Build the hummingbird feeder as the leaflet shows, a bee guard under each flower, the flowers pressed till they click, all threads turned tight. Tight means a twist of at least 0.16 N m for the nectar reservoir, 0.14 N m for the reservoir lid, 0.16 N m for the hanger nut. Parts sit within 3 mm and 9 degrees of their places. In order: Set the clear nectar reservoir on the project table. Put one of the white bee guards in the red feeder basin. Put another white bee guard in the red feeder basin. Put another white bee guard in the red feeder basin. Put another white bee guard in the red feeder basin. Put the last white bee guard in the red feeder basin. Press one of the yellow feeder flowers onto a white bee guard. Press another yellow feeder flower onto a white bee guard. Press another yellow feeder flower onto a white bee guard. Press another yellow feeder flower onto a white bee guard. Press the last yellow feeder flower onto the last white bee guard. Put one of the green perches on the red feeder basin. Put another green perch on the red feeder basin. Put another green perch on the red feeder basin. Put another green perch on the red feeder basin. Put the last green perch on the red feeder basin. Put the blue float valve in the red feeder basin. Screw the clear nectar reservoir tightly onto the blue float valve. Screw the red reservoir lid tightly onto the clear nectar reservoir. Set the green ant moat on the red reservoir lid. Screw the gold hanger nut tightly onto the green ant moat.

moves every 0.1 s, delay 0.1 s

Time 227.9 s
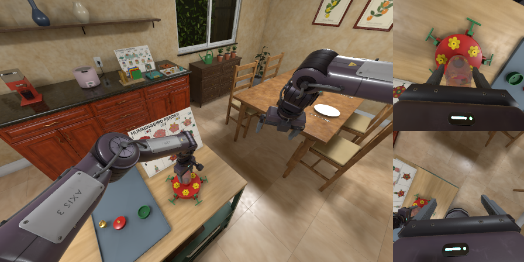C542 R576601357509596528595501468110e609523276 L485677357500600500441500419068e451567301

L498499498500451500500
L498500498500446500500
L499500497501444500500
L499499497501444500500
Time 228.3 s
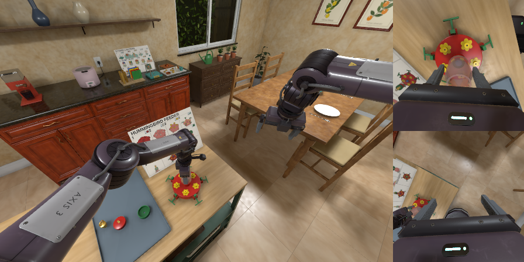C542 R576601357509596528595501468110e609523276 L485677357500600500512500401068e451571300

L498498498500444499500
L498499498500444499500
L498500497500447500486
L499499497500459500500
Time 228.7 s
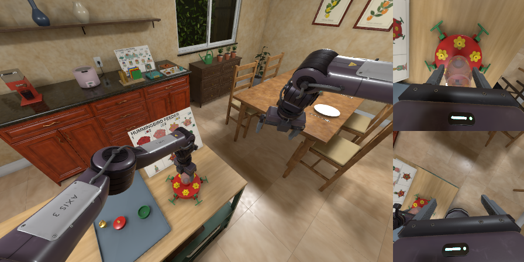C542 R576601357509596528595501468110e609523276 L485677357500600500583500444068e449576299

L499498497500473500500
L499498497500486500500
hold
hold
